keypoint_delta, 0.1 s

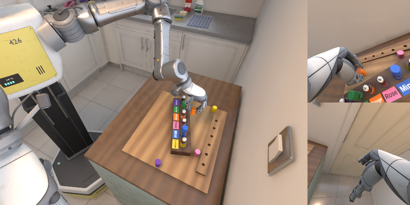R -189 372 80, 0 100 0, 64 0 -77, 104, tips 9 -10 133, 25 112 135, 7 113 135, -11 113 131. L 192 574 494, 2 100 -1, -99 2 11, 16, tips 16 -33 134, 25 -65 135, 7 -65 136, -11 -45 62. Base. Camera 699, 0 73 68, 100 0 0

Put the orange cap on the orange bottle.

R500500500500500500500500500 L470485509513499501483500504t500485496i499507498m500507497r500499499 B500500500
